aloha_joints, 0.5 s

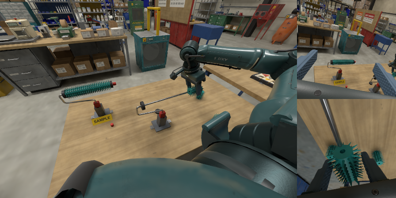R joints 119 79 -117 115 -95 109 -51, 341 -447 227, -18 -33 -93, 98 -13 -15, 57. L joints 11 66 87 132 -58 92 22, 206 340 563, 85 -52 -7, -51 -86 4, 110. Torso joints 402. Base. Head -29 44. Camera 101 -40 554, 63 -35 -69, -49 -87 0
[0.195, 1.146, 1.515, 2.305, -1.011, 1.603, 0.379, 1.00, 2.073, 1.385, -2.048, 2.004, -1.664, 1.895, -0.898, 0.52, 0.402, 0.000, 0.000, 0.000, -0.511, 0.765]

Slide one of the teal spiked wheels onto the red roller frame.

[0.195, 1.142, 1.515, 2.306, -1.011, 1.604, 0.378, 1.00, 2.110, 1.319, -2.107, 2.029, -1.612, 1.871, -0.810, 0.47, 0.402, 0.000, 0.000, 0.000, -0.508, 0.764]
